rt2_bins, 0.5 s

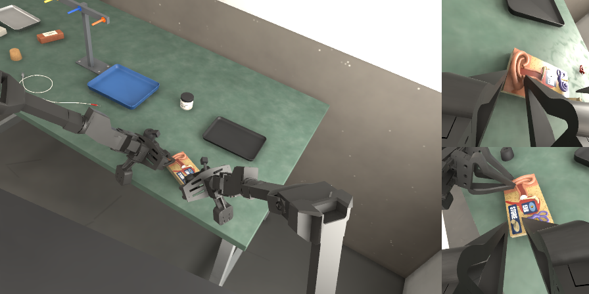R 422 -86 45, 38 62 -69, 85 -52 -1, 21. L 477 5 25, 56 -49 -67, -49 -85 21, 25. Camera -193 -275 849, 69 14 -71, 35 -92 16

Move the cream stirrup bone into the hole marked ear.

0 130 133 122 129 126 128 193 128 128 128 128 127 128 196
